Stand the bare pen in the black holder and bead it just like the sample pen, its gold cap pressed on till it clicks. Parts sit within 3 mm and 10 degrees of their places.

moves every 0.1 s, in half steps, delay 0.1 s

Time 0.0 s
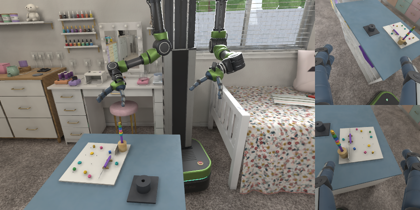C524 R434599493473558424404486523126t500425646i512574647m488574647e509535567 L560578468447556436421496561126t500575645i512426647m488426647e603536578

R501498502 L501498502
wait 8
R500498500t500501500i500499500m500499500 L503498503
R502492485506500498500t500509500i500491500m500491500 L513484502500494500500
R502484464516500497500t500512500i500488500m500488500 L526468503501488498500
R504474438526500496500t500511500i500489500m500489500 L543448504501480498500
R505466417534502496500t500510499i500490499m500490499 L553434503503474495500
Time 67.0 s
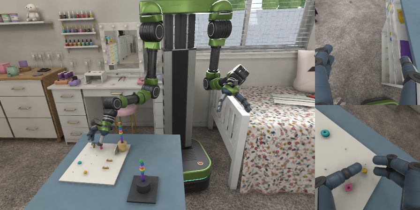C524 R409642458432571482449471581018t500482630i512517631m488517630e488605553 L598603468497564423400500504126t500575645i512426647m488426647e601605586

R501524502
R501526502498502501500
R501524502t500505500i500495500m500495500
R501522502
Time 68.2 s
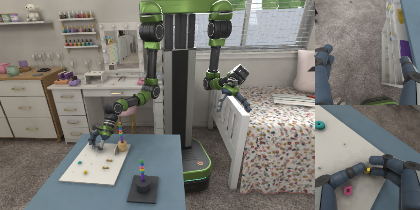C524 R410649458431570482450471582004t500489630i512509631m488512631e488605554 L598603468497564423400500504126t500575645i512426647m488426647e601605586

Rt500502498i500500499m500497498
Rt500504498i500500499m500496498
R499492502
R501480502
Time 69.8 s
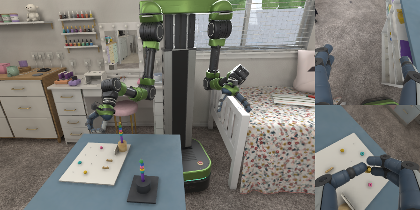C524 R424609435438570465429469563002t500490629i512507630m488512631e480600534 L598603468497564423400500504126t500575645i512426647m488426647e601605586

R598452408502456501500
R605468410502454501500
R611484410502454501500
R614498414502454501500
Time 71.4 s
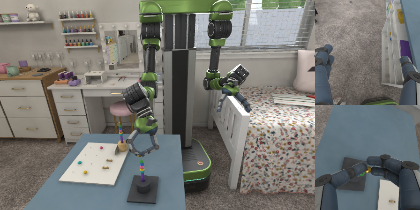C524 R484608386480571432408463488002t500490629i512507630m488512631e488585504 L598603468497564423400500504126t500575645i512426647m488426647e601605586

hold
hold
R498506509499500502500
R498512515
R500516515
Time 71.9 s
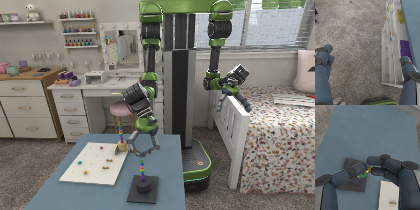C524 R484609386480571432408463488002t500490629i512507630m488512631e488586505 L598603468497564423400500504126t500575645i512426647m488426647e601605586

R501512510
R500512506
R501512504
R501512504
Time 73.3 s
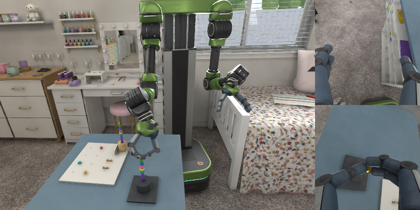C524 R484613388480570432408462488000t500492628i512503628m488512631e488588507 L598603468497564423400500504126t500575645i512426647m488426647e601605586

Ri500495497m500485492
Rt500510495
R501500502t500509495
R501502502m500485491
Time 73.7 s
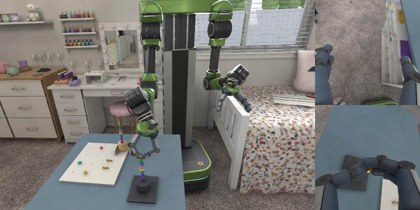C524 R484613388480570432408462488000t500493628i512501627m488513631e488588507 L598603468497564423400500504126t500575645i512426647m488426647e601605586

R502504501
R502506501
R502508499
R500510500
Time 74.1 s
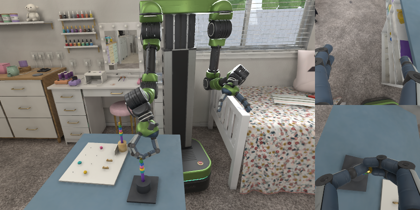C524 R484614388480570432408462488000t500493627i512501627m488513631e488588507 L598603468497564423400500504126t500575645i512426647m488426647e601605586

R500510500502498499500
R501512502
hold
hold
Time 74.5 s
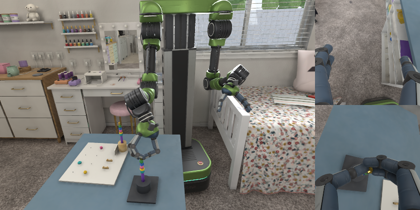C524 R485614387481571432408462487000t500494627i512501627m488513631e488587507 L598603468497564423400500504126t500575645i512426647m488426647e601605586

R499504502
R499500502t500508496m500484490
hold
hold
hold
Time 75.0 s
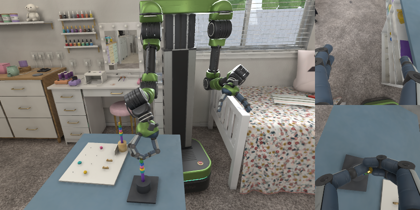C524 R485614387481571432408462487000t500493627i512501627m488513630e488587507 L598603468497564423400500504126t500575645i512426647m488426647e601605586

R501500502t500507497i500498499m500486492
R502500501t500504499i500500501m500488493
Rt500502501i500502501m500489494
R502502501t500501500m500492496
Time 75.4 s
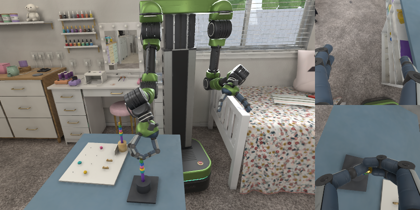C524 R485614387481571432408463487000t500493628i512501628m488513631e488587507 L598603468497564423400500504126t500575645i512426647m488426647e601605586

Rt500501499i500500499m500497499
Rt500500498m500501500
Rt500499499i500501499m500502500
Rt500497500i500503500m500503500
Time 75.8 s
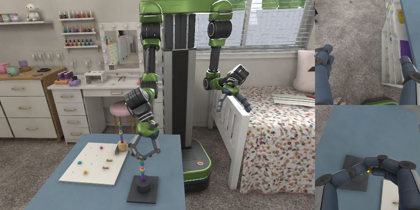C524 R485614387481571432408463487000t500491628i512502627m488514631e488587507 L598603468497564423400500504126t500575645i512426647m488426647e601605586

Rt500496500i500505500m500503500
Rt500487500i500515502m500512499
Rt500487501i500516503m500510500
Ri500515503m500506500
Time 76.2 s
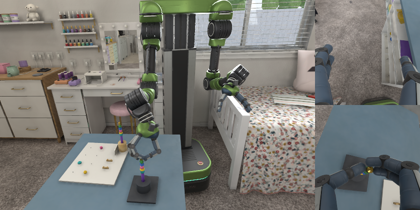C524 R485614387481571432408463487015t500484628i512511628m488521631e488587507 L598603468497564423400500504126t500575645i512426647m488426647e601605586

Rm500501500
R499498504m500498500
R497494520
R494488537
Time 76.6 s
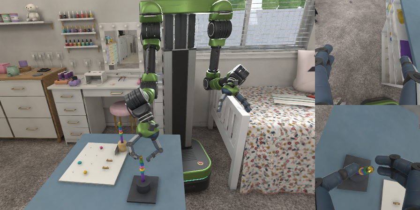C524 R485614388481571432408463487029t500476629i512522630m488524631e488588507 L598603468497564423400500504126t500575645i512426647m488426647e601605586

R493480552
R491472561
R490464566
R492458565
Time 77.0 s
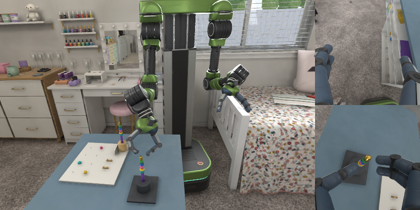C524 R484611396481571432408463487029t500476629i512522630m488523631e488592514 L598603468497564423400500504126t500575645i512426647m488426647e601605586

R494458556
R494464543
R496478528
hold
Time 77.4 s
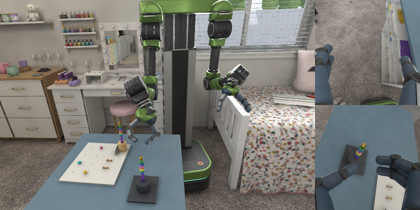C524 R483605404481571432408463487029t500476629i512522630m488523631e488594518 L598603468497564423400500504126t500575645i512426647m488426647e601605586

hold
hold
hold
hold
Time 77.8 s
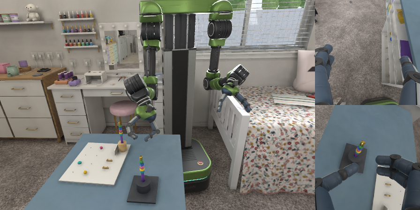C524 R482604405481571432408463487029t500476629i512522630m488523631e488594518 L598603468497564423400500504126t500575645i512426647m488426647e601605586

hold
hold
hold
hold
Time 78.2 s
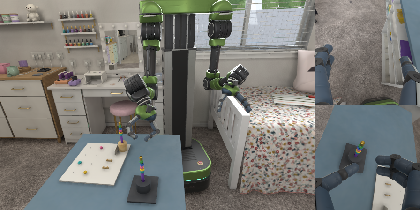C524 R482604405481571432408463487029t500476629i512522630m488523631e488594518 L598603468497564423400500504126t500575645i512426647m488426647e601605586

hold
hold
hold
hold
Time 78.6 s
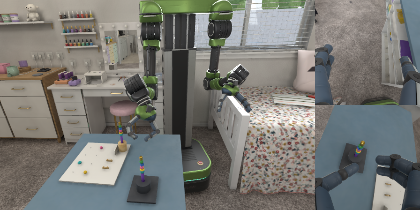C524 R482604405481571432408463487029t500476629i512522630m488523631e488594518 L598603468497564423400500504126t500575645i512426647m488426647e601605586

done
